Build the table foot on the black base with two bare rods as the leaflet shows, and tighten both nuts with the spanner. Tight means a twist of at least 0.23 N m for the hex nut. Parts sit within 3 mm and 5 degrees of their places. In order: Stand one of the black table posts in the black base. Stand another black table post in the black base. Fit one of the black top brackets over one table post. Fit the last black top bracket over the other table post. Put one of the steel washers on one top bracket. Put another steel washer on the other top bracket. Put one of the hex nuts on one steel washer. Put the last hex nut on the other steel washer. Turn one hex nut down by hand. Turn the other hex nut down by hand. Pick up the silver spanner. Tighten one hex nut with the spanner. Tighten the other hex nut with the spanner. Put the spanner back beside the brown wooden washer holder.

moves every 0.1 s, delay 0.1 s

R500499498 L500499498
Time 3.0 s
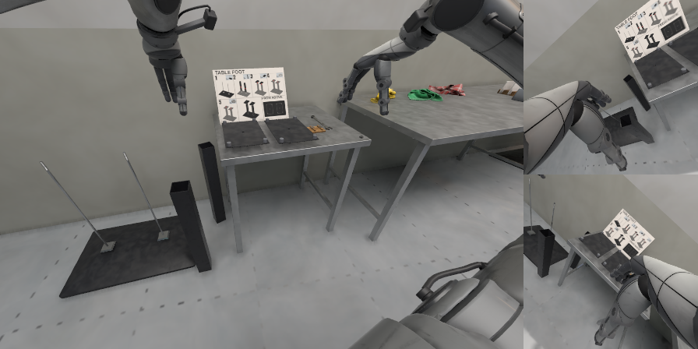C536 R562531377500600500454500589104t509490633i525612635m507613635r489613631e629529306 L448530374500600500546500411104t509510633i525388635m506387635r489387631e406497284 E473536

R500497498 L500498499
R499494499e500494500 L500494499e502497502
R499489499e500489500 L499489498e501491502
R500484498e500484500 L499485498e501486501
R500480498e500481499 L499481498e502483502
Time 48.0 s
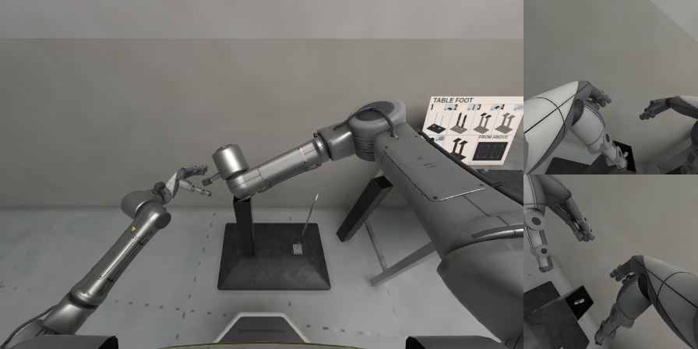C548 R476631368524596511464498593104t509490633i525612635m507613635r488613632e559554335 L444633368585543532535500406104t509510633i525388635m506387635r489387632e388628243 E500548

R500488494501493495500 L493484494500492500500
R501494497500497498500
hold
hold
hold
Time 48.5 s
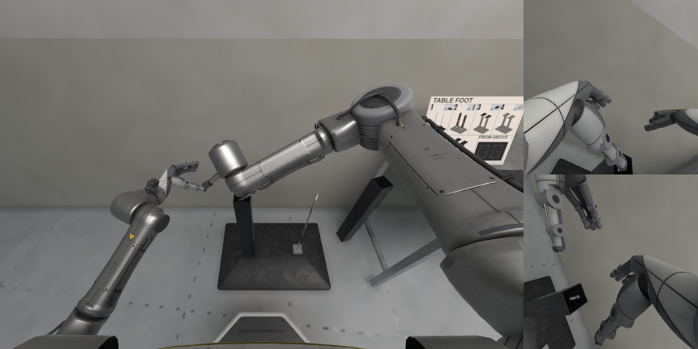C548 R477625366530594516454500589104t509490633i525612635m507613635r488613632e558548336 L441626366581543541546500411104t509510633i525388635m506387635r489387632e395632239 E500548

hold
L501499499 B500499500
B500495499
B501487498
B501478497
B501470496
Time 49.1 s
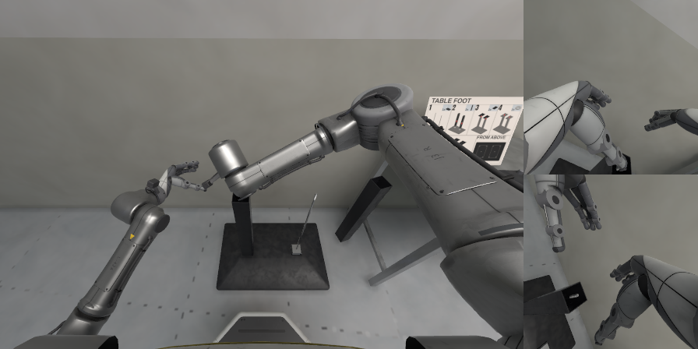C548 R477625366531594516454500589104t509490633i525612635m507613635r488613632e560548336 L442626366581542541546500411104t509510633i525388635m506387635r489387632e396632240 E500548

B502462494
B502455493
B502449493
B503444492
B503439491
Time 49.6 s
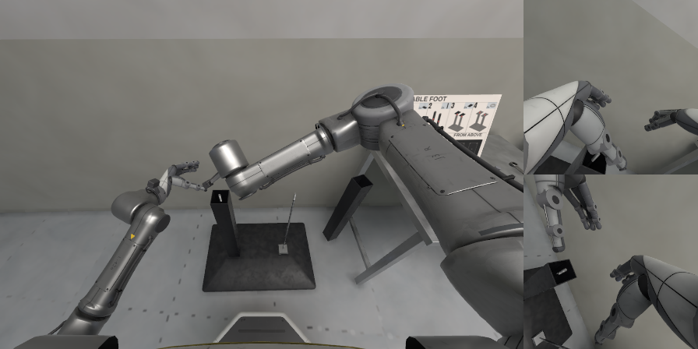C548 R477626366530594516454500589104t509490633i525612635m507613635r488613632e559548336 L441626366581543541546500411104t509510633i525388635m506387635r489387632e395632239 E500548

R501499500 B503435490
B503432490
B503430490
B503429489
B503429489
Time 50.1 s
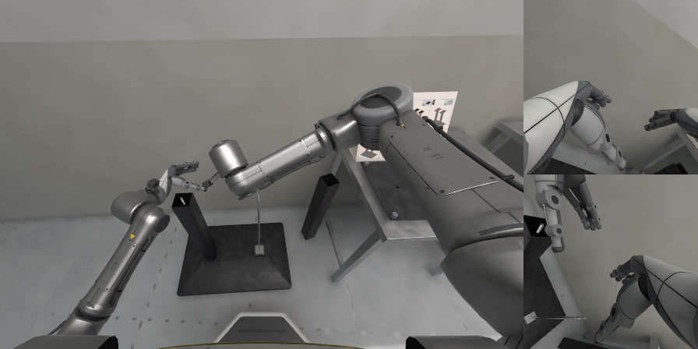C548 R477625366530594516454500589104t509490633i525612635m507613635r488613632e559548336 L441626366581543541546500411104t509510633i525388635m506387635r489387632e395632239 E500548

B503431490
B503433490
B502436490
B502440491
B503445492
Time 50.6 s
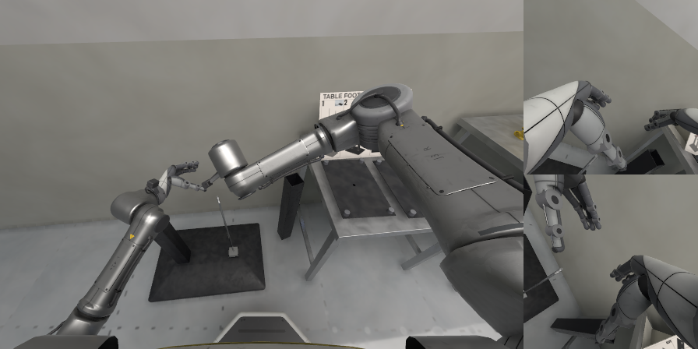C548 R476625366530594516454500589104t509490633i525612635m507613635r488613632e558548336 L441626366581543541546500411104t509510633i525388635m506387635r489387632e394632239 E500548

B503451493
B502457494
B501464495
B501472496
B501481497
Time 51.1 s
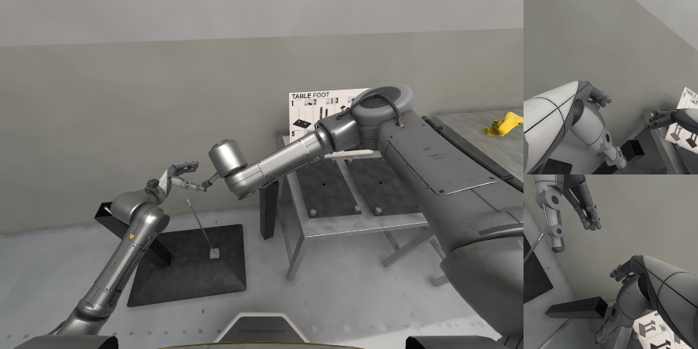C548 R476625366530594516454500589104t509490633i525612635m507613635r488613632e558548336 L441626366580543541546500411104t509510633i525388635m506387635r489387632e394632239 E500548

B501489498
B502495499
B509492499
B519482497
B529472495
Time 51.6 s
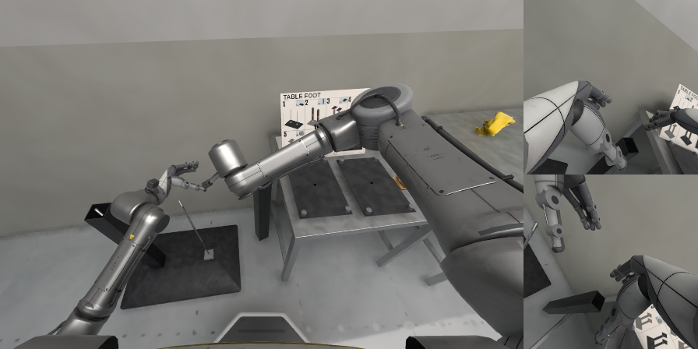C548 R477625367530594516454500589104t509490633i525612635m507613635r488613632e559548337 L441626366581542541546500411104t509510633i525388635m506387635r489387632e396632240 E500548

B537464494
B541461494
B540461494
B535466494
B528473496
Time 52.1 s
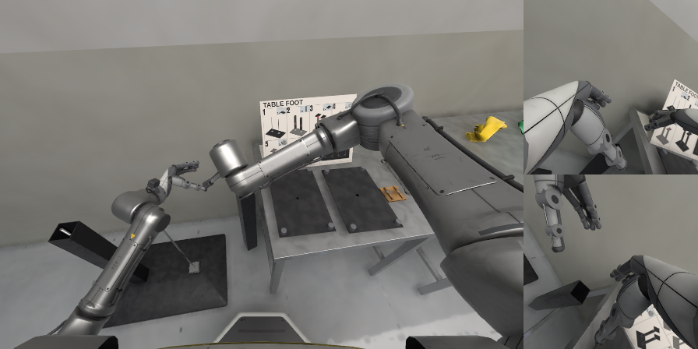C548 R477626366530594515454500589104t509490633i525612635m507613635r488613632e558548335 L441626366580543541546500411104t509510633i525388635m506387635r489387632e394632239 E500548

B519483497
B508492499
hold
hold
hold
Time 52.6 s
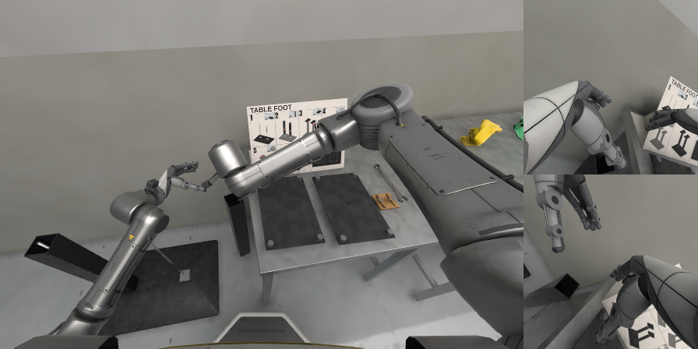C548 R476625366530594516454500589104t509490633i525612635m507613635r488613632e558548335 L441626365581543541546500411104t509510633i525388635m506387635r489387632e394632238 E500548

hold
hold
hold
hold
hold
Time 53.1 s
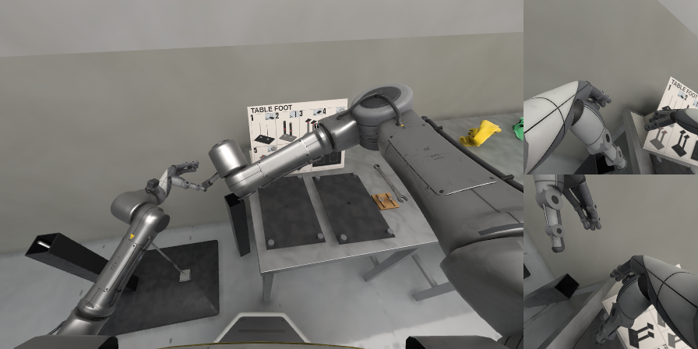C548 R477626366530594516454500589104t509490633i525612635m507613635r488613632e558548336 L441626366581543541546500411104t509510633i525388635m506387635r489387632e395632239 E500548

hold
R497504505 L505517495
R492508510 L509535491
R488511512 L511546488
R487511514 L512549487500499500500
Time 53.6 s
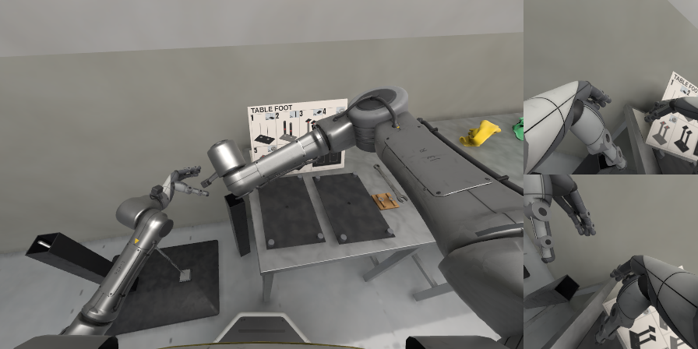C548 R475627369530594515454500589104t509490633i525612635m507613635r488613632e556550336 L443633364581543541545500411104t509510633i525388635m506387635r489387632e398634236 E500548

R487512515 L512551486
R488512515 L512552487
R488514514501499500500 L512552488
R489518513 L510552491500499500500
R491526510e484518495 L507552498
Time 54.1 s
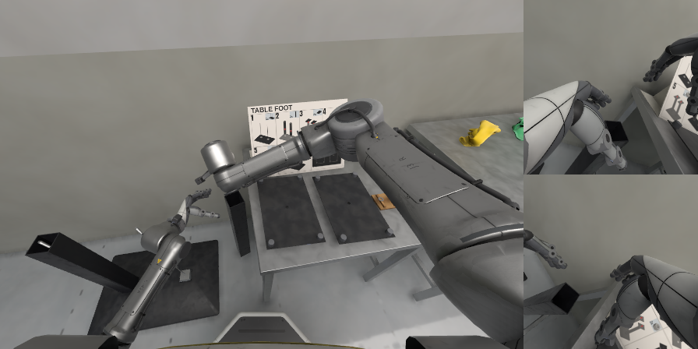C548 R467635377531594515454501589104t509490633i525612635m507613635r488613632e547556335 L449661358580542542546500411104t509510633i525388635m506387635r489387632e408638227 E500548

R495534507e486522494 L504552507
R498541503e489529492 L501551515
R500548500e491534489 L498550520
R501549499e490536487 L497548522
R502548498e491536485 L497547521
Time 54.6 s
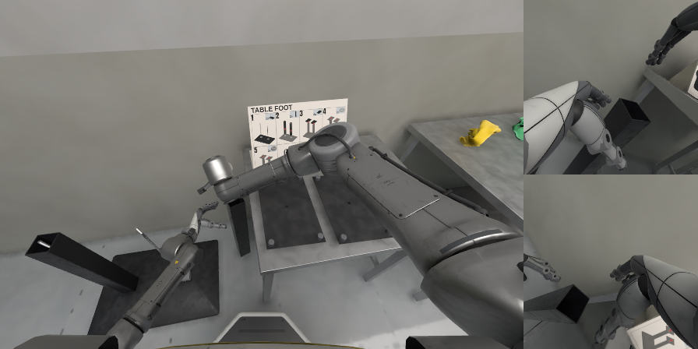C548 R464654381531594516454501589104t509490633i525612635m507613635r488613632e540569331 L450690363580542542547500411104t509510633i525388635m506387635r489387632e409638238 E500548

R502543498e490532485 L497541518
R501535498e491526486 L497533515
R501519498 L497518509
L499505503
hold
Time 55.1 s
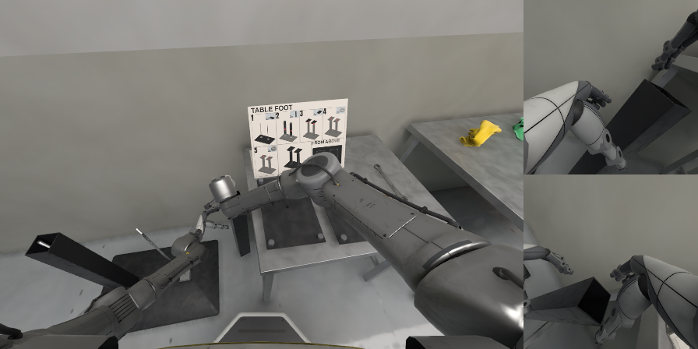C548 R464674380531594516454500589104t509490633i525612635m507613635r488613632e535583324 L449710372580542542547500412104t509510633i525388635m506387635r489387632e410635261 E500548

R501499499 L501499498
hold
R501501499t501504501i500499501m500498500r500499500 L502499500t501496501i500504501m500502500r500501500
R501510500t501507501i500495501m500495500r500495500 L510501505t501493501i500507501m500505500r500505500
R501520500i500495500 L518504509
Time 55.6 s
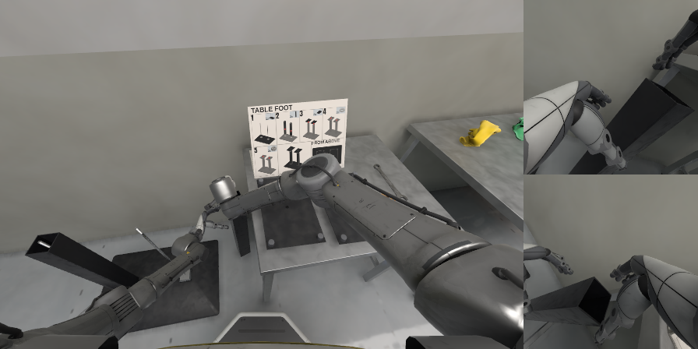C548 R464675380531594516453500589104t509491633i525611635m507612635r488613632e535584324 L449710372580542542547500412104t509509633i525389635m506388635r489387632e411635262 E500548

R501525499t501504500i500495500m500495500r500496500 L523506511t501496500i500504500m500505500
R501526499t501503500i500496500m500495500r500496500 L523506511t501497500i500503500m500505500r500504500
R501525499t501503500i500495500m500495500r500496500e489526480 L522506510t501497500i500504500m500505500
R501522499t501503500i500496500m500495500r500496500 L519505509t501496500i500503500m500505500r500504500
R501513499t501503500i500496500m500495500r500496500 L511503505t501496500i500503500m500505500r500504500
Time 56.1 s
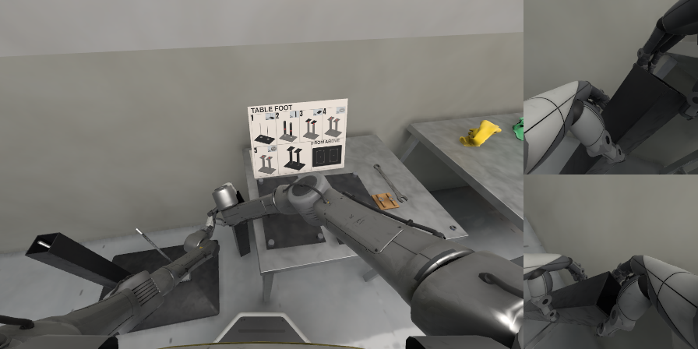C548 R464688381531594516453500589088t510500634i524603636m507604635r488605632e530594316 L459714378580542542547500412087t510501634i525398636m506396635r489395632e422634272 E500548

R501504499t501503500i500496500m500495500r500496500 L504500501t501496500i500503500m500505500
Rt501503500i500496500m500495500r500496500 Lt501496500i500503500m500505500r500504500
Rt501503500i500496500m500495500r500496500 Lt501496500i500503500m500505500r500504500
Rt501503500i500496500m500495500r500496500 Lt501496500i500503500m500505500r500504500
Rt501503500i500496500m499500500r500496500 Lt500501500i500503500m500505500r500504500
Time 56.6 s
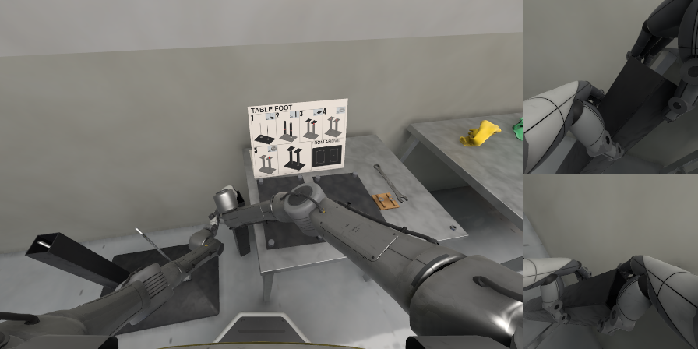C548 R464692381531594516453500589076t511505634i524596636m507597635r489599632e528598313 L462715380580542542547500412075t511495634i525402636m506404635r489401632e426634275 E500548

Rt500499500i501500500r500495500 Li500503500m501500500r500504500
Rt500513500i500494500m500496500r500494500 Li500503500r500504500
Rt501527498i499486500m500491499r500497500 L501498499i500504500m500499500r500504500
Rt503538495i499480499m500489499r500495500 Lt500493500i500502500m500502500r499504500
Rt502537495 Lt501478499i500509500m500507499r500502500
Rt503538493i499479498m500488498 Lt502465496i499517499m500511499r500504500
Rt502537493 Lt502463495i499520498m500511498r500505499
Rt502537494 Lt502462494i499522498m500513498
Rt502537494 Lt502463494r500506500
Rt502537494 Lt502463494
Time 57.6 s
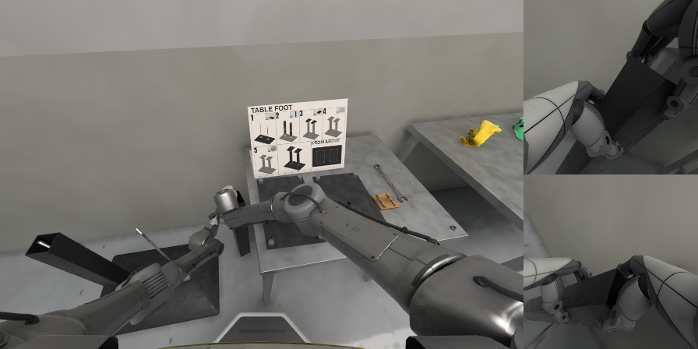C548 R464692381530594516453500588070t512508634i525594636m506594635r489595632e528598313 L462715380580542542547500412070t511493634i525407636m507406635r489406631e426634275 E500548

Rt502537494 L501497499t502463494
Rt502537494 Lt502463494
Rt502537494 Lt502463494m499513498
Rt502537494 Lt502463494
Rt502537494 Lt502463494
Rt502537494 Lt502463494
R501496498t502537494 L501495498t502463494
R501491498t502537494 L501490498t502463494
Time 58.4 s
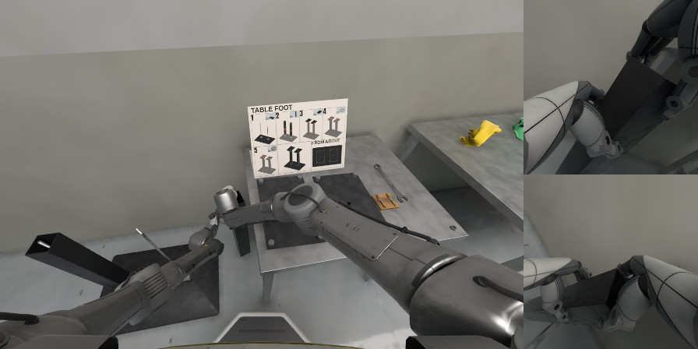C548 R464692381531594516453500589070t512508634i525594636m506594635r489595632e528598313 L462715379580543542547500412070t511493634i525407636m506406635r489406632e426634274 E500548

R499483497t502537494 L500483497t502463494
R497475495t502537494i498479498 L497474495t502462494
R493467491t502537494 L493467491t502462494
R490460488t502537494 L490459488t501462494
R489451487t502537494 L488449487t501462494
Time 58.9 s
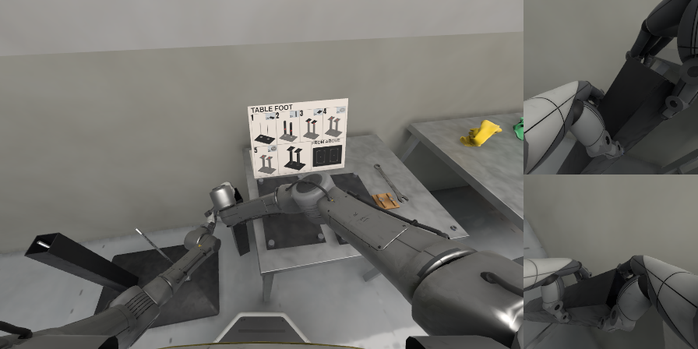C548 R462682378530594516453500588070t512508634i525594636m507594635r489595632e533593318 L460704376580543542547500412070t511493634i524407636m506406635r489406632e420637262 E500548

R490445489500501500500t502537494 L490443489501501499500t501462494
R493443492t502537494 L494442492501502499500t501462494
R497443495500502500500t502537494e506471514 L498442496501503499500t501462494
R499443498500503500500t502537494e505470513 L502441500501503499500t501462494
R500442500500503500500t502537494e504469512 L503441501501503498500t501462494
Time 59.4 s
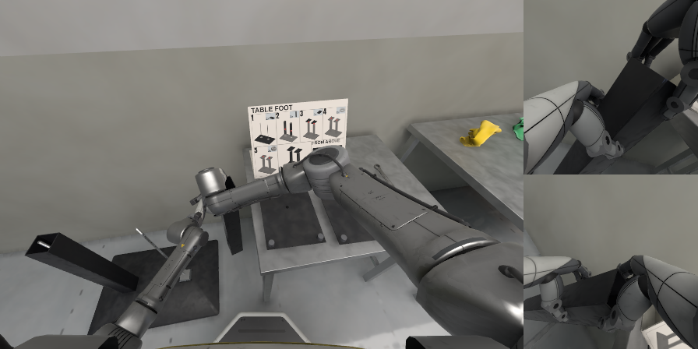C548 R458654374530594515455500589070t512508634i525594636m506594635r489595632e538579326 L455677372580544540545500411070t511493634i524407636m506407635r489406632e415640244 E500548

R500442499500503499500t502537494r501495500e501467511 L502441500501503498500t501462494
R501442499500504499500t502537494e501467509 L502441500501504499500t500462494e481494508
R501442499500504500500t502537494e501469508 L501441500501504499500t500462494e479492511
R501442500500504500500t502537494e500469506 L501441500501504499500t500462494e479490514
R500442499500504500500t502537494e497469505 L501441500501504500500t500462494e478489517
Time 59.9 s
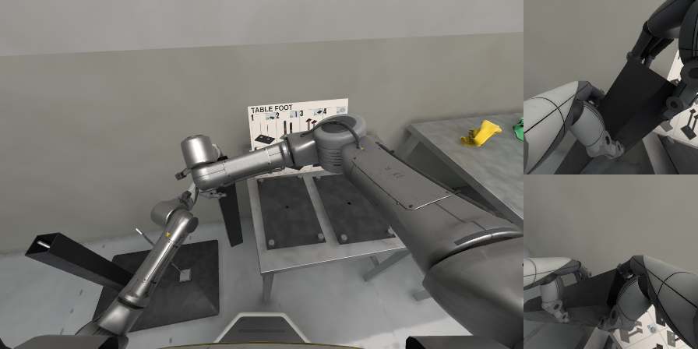C548 R458625374531594513461500592070t512508634i525593636m507594635r489595632e541562332 L456647373583543536540499408070t511493634i524407636m506407635r489406632e408637244 E500548

R500442499500505500500t502537494e496469503 L501442500501505500500t500462494e475487521
R500442499500505499500t502537494e494469502 L501441500501506499500t500462494e474484524
R500442499500506499500t502537494e493469501 L501441500501506499500t500462494e473481526
R501442499500507500500t502537494e492470500 L500441500501506500500t499462494
R501442499501507500500t502537494e491468498 L500442500501507500500t499462494
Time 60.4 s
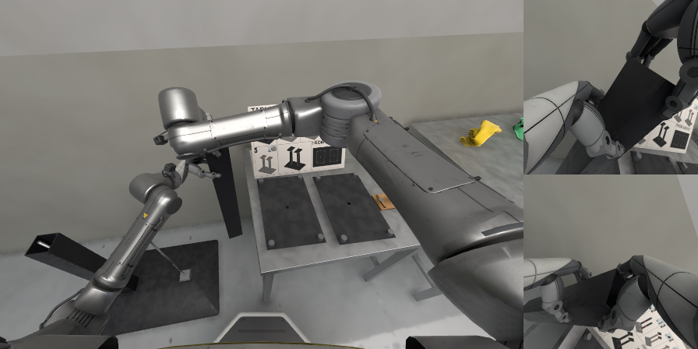C548 R458595374532594510469500595070t512508634i525593636m506594635r489595632e540545334 L456618373586542528531500405070t511493634i524407636m506407635r488407632e396630254 E500548

R501443499501506500500t503537494e491465497 L500442500500507500500t499462494
R501442499500506500500t503537494e491462495 L500441500500506500500t499462494m501512499
R502441499500506500500t503537494e489463494 L502441499501506500500t499462494r501506499
R503443497500506500500t503537494e490468493 L503442498501506500500t499462494
R504442498501505500500t503537494m500488499e492460490 L504442498501505500500t499463493m501513498
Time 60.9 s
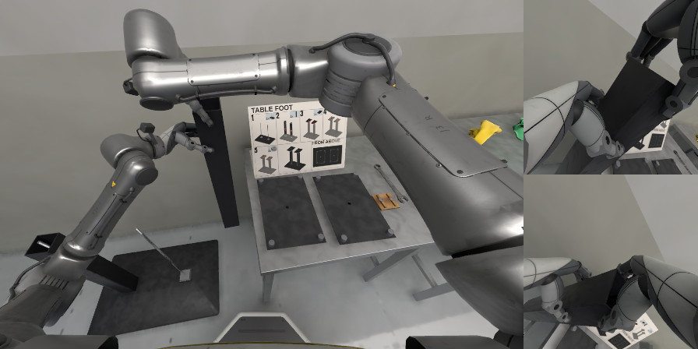C548 R459566374533594506480500598070t512508634i525593636m506594635r489595632e537527332 L456589373589543518520500402070t511493634i524407636m506406636r489407631e383616269 E500548

R506443497501505500500t503537494e494456487 L506443498500505500500t498462493
R508443497500505500500t503538494e497454484 L507442498500505500500t498462494
R508442497500504500500t503538493e495456483 L507441498501504500500t498462494
R508442496501504500500t503537493e494457480 L508441497501504500500t498462493
R509443496501504500500t503537493e494460478 L508442497501504500500t498462493
